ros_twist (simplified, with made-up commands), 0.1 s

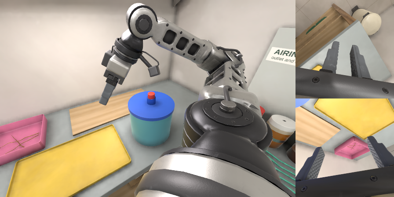R 338 -303 1121, 44 22 -87, -45 89 0, 80. L 411 273 1087, 24 5 -97, 95 19 24, 22. Base. Head -62 33. Camera 83 -78 1307, 40 -74 -55, -88 -47 0

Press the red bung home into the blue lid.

right_twist: {linear: {x: -0.006, y: 0.005, z: 0.002}, angular: {x: 0.00, y: 0.00, z: 0.00}}
right_gripper: {position: 0.080}
left_twist: {linear: {x: 0.000, y: 0.000, z: 0.000}, angular: {x: 0.00, y: 0.00, z: 0.00}}
left_gripper: {position: 0.022}
cmd_vel: {linear: {x: 0.000, y: 0.000}, angular: {z: 0.00}}
head: {pan: 0.00, tilt: 0.00}
